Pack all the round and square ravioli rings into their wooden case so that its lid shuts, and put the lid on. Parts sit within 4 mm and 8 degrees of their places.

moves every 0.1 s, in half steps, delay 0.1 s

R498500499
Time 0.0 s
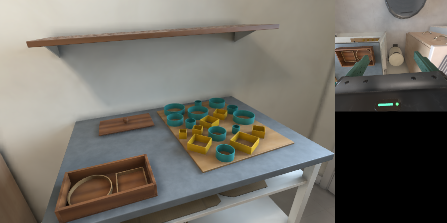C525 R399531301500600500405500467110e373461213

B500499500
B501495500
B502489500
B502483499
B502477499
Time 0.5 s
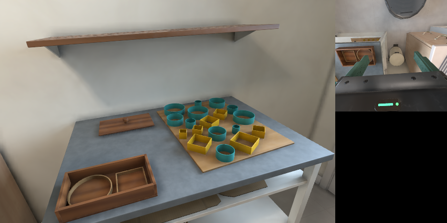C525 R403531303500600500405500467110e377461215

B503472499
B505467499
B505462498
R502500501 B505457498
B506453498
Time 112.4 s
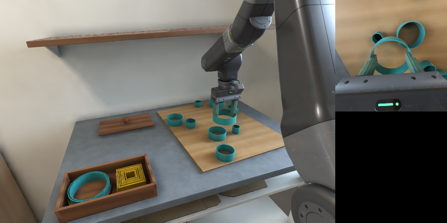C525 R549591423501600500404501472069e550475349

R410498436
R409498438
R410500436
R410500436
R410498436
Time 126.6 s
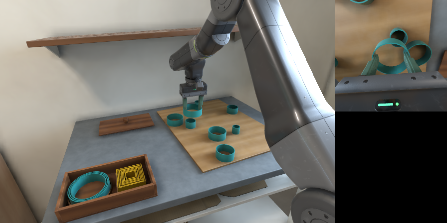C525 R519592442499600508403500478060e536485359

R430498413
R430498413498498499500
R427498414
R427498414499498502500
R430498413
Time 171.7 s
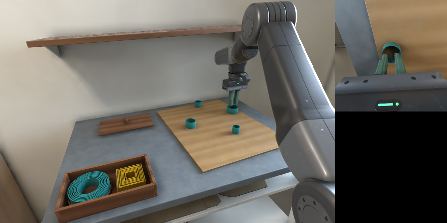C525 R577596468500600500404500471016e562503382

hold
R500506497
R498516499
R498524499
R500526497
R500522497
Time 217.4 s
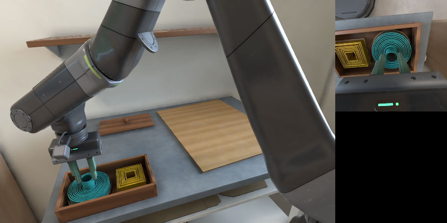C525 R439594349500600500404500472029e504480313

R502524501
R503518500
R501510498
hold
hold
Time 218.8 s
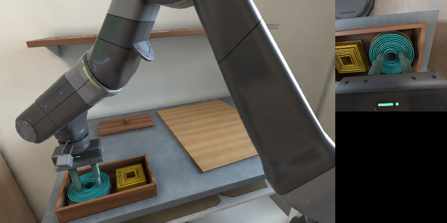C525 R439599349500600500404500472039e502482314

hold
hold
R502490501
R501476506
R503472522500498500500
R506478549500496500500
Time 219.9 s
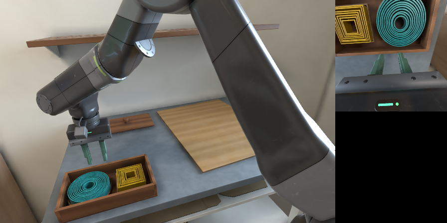C525 R440594374500600502405500468034e502486327

R507498612504496501500
R508498610503496502500
R508498610503494502500
R507498612504494501500
R507498609504496501500
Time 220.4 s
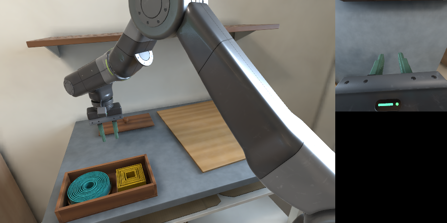C525 R442594405498600504407500463034e500496344

R507498609503496502500
R508498610503494502500
R507498612503494502500
R505498611504494501500
R506500599504496501500
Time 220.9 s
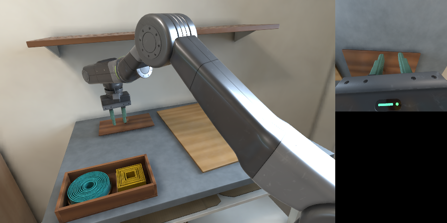C525 R443594436497600507409500458034e497514361

R505502581503496502500
R505504554
R504510525
R502508507
R502502501
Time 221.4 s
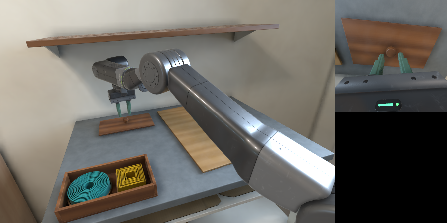C525 R444596452496600508410500456034e496527370

hold
hold
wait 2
R502498497
hold
R502496497
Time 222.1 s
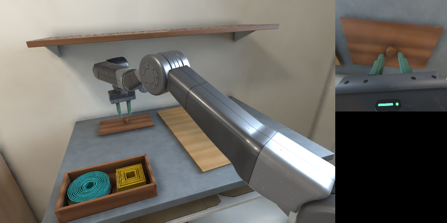C525 R444596452496600508410500456034e496527369

hold
hold
hold
R502508497502500501510
R504516495
R504522495500500500500
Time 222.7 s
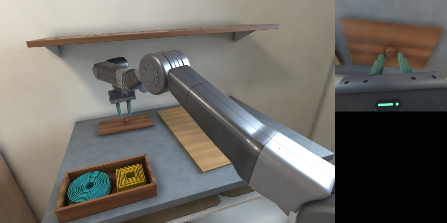C525 R444597452496600509410500456034e496526369

R504524498
R503524500
R503516500
hold
R502500497
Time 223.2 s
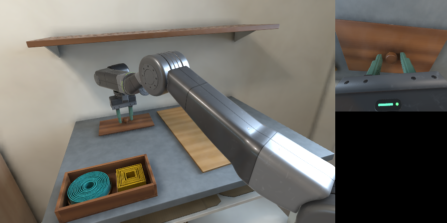C525 R444603451496600508410500456044e496528370

hold
hold
R503496500500500500460
R503498500500500500460
R503498500500500500460
R501498498
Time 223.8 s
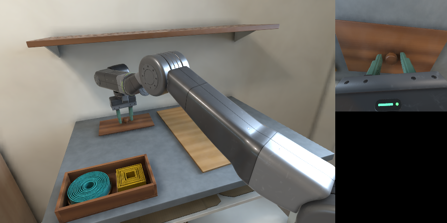C525 R444603451496600508410500456044e496528370

hold
R501498498500500500471
R504496498
R504484498
R502466497
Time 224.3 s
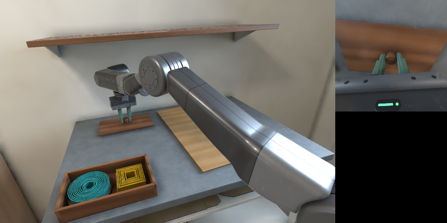C525 R444603451496600508410500456027e496527369

R502440497502500501500
R503426492
R506440472
R505466449
R506486420
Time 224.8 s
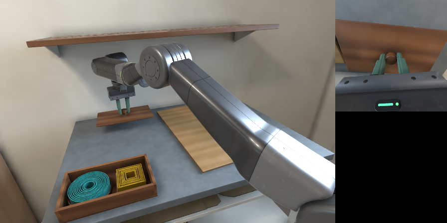C525 R444590447496600509410500456027e498516364

R509492400
R512494389
R512496389
R512496389498498499500
R512496389
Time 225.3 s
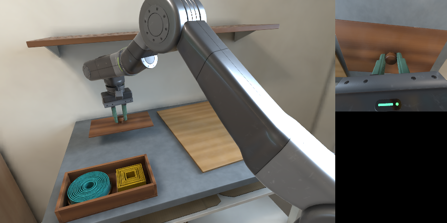C525 R446589420496599509410500456027e504494346

R512496389
R511496391
R511496391
R512496389
R512496389
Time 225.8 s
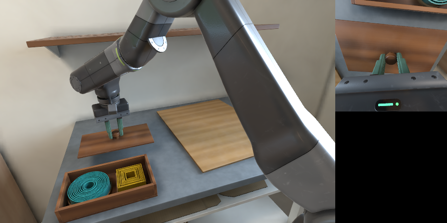C525 R448589390496600509410500455027e509481329

R511496391
R511496391500498500500
R511496394
R512496407
R509498427
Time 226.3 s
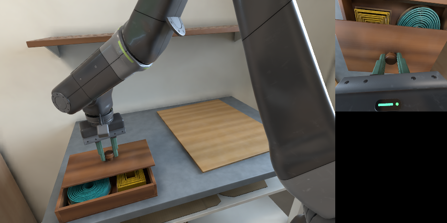C525 R451589361496599509411501455027e515474314

R505502456
R503504480
R502502494
hold
hold
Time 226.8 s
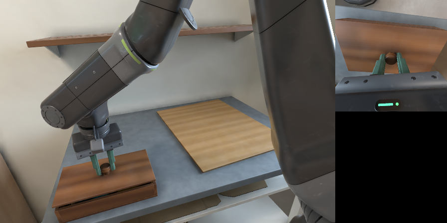C525 R451590353496600509411500455027e516473311

hold
hold
hold
R503498502
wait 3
R501500498
R501502498
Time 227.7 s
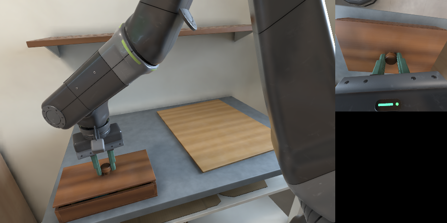C525 R451590353496600509411500455027e516473312

R503504500
R503504500
R503506500
R501506498
R501506498
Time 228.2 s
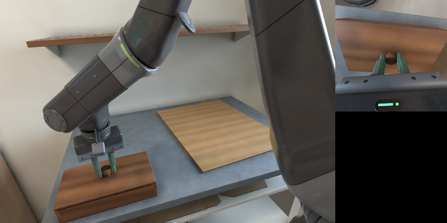C525 R451592353496600509411500455027e514474312

R503506500
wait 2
R503502500500500500540
R503502500500500500540
R503502500500500500540
R503502500500500500540
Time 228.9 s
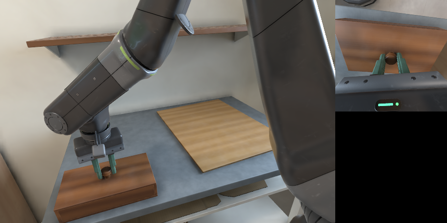C525 R451593353496600509411500455039e514474312

R503502500500500500535
hold
hold
hold
hold
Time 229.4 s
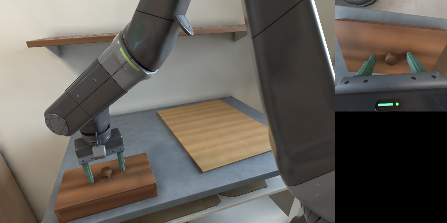C525 R451594353496600509411500455074e514474312

hold
R502490501
R502476501
R504456491
R509436474498500499500
R518434449496500499500
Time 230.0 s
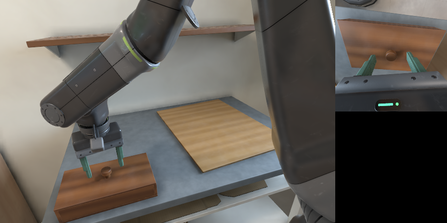C525 R452585350496600508411500455074e519471310

R525454422492500497500
R529478407491500496500
R530492403491500496500
R527498416494500495500
R521500441495500496500
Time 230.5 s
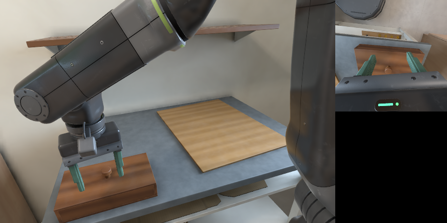C525 R459578327499600502411500455074e530466301

R511500468
R506500489
hold
R502500501
hold
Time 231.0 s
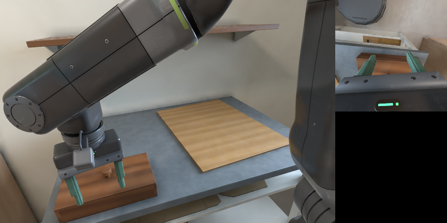C525 R460579323500600501411500455074e531466300

hold
hold
hold
hold
hold
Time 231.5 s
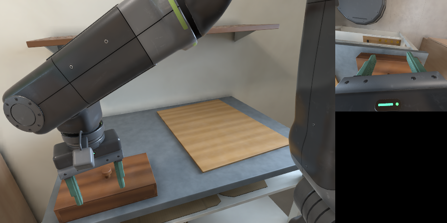C525 R460579323500600501411500455074e531466300

hold
hold
hold
hold
hold
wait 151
done
